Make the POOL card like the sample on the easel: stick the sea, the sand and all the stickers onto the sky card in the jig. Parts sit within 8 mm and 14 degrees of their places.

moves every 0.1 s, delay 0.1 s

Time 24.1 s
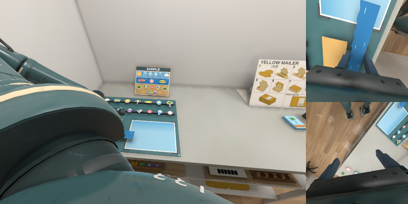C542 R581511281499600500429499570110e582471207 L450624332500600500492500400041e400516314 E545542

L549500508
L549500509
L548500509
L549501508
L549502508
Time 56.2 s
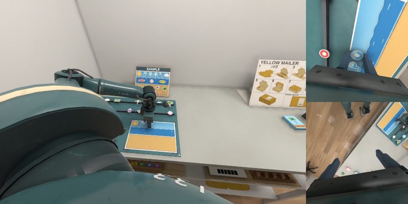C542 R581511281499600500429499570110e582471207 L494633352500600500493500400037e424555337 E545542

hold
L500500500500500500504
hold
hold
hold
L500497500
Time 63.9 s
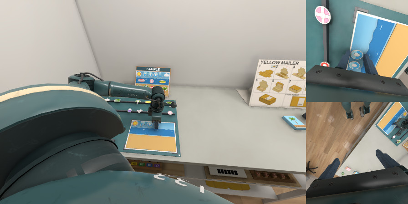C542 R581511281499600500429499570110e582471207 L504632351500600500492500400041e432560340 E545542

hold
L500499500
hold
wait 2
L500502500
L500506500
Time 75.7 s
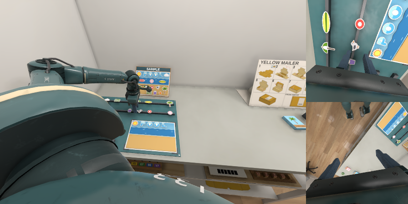C542 R581511281499600500429499570110e582471207 L467624376500600500493500400038e413542332 E545542

L451501527
L450501527
L450500528
L450500528
L451501527
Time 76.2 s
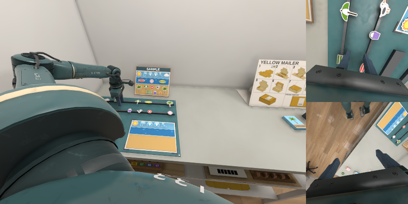C542 R581511281499600500429499570110e582471207 L441624390500600500493500400038e410538329 E545542

L452502526
L456502525
L465502520
L474502514
L484502509
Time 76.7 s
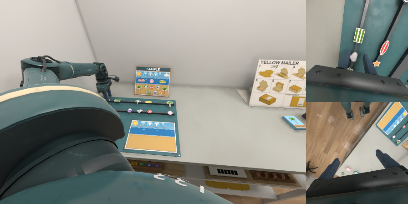C542 R581511281499600500429499570110e582471207 L420625401500600500493500400038e412542331 E545542

L492501505
L497501502
hold
hold
hold
L499507501
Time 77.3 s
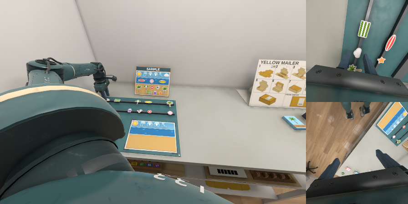C542 R581511281499600500429499570110e582471207 L418625402500600500493500400038e413544332 E545542

L498513501
L499512500
L499507500
L499503500
hold
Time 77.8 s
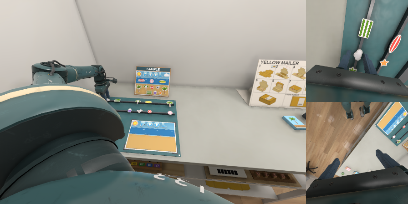C542 R581511281499600500429499570110e582471207 L417630402500600500493500400038e415546333 E545542

hold
L500500500500500500483
hold
hold
hold
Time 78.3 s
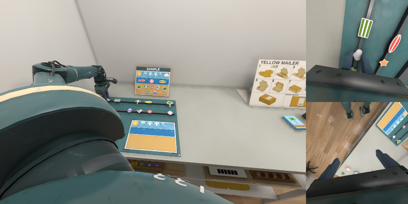C542 R581511281499600500429499570110e582471207 L417630402500600500493500400023e415546333 E545542

L500496501
L500489500500500500497
L508485496
L521487489
L535492482
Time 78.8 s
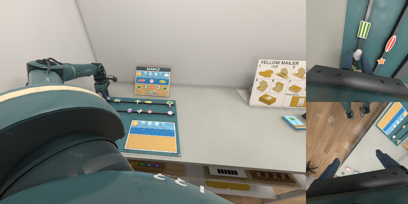C542 R581511281499600500429499570110e582471207 L421625401500600500493500400022e412542331 E545542

L545496478
L550499475
L551500475
L551500475
L551500475
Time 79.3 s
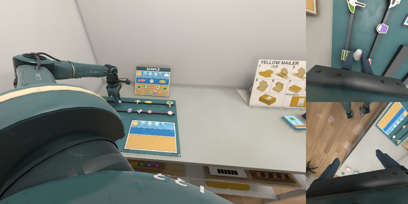C542 R581511281499600500429499570110e582471207 L446624388499600500493500400022e410539330 E545542

L551500475
L551500475
L551500475
L551500475e516515511
L551500475
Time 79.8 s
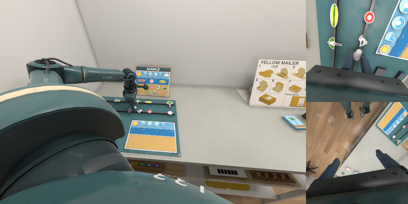C542 R581511281499600500429499570110e582471207 L473624375500600500493500400022e416545334 E545542

L551499476
L550500475
L550500475
L550501475
L551501475
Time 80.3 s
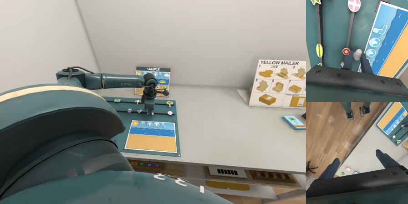C542 R581511281499600500429499570110e582471207 L500624362500600500493500400022e430557340 E545542

L549504476
L545508478e538517507
L538512481
L530513485
L520513490
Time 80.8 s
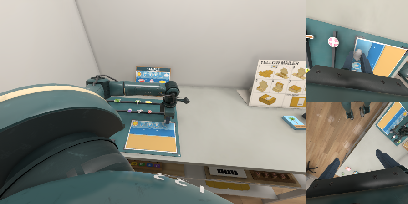C542 R581511281499600500429499570110e582471207 L522629352500600500493500400022e448566343 E545542

L509513496
L502511499
L499507500
L499503500
hold
